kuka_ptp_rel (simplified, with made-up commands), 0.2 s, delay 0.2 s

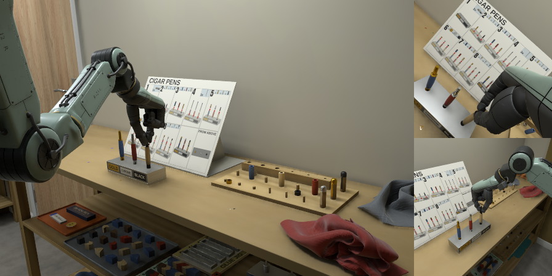R joints -47 5 114 -10 -81 14, 446 373 128, 4 2 -100, 85 53 5, 0, tips 20 44 148, 22 66 150, 8 54 76, -13 51 68. Torso joints 766. Camera 134 -702 414, 41 88 -26, 90 -43 -4

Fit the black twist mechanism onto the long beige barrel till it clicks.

PTP_REL {A1 -0.11, A2 -0.42, A3 -0.56, A4 -0.10, A5 0.94, A6 0.27}
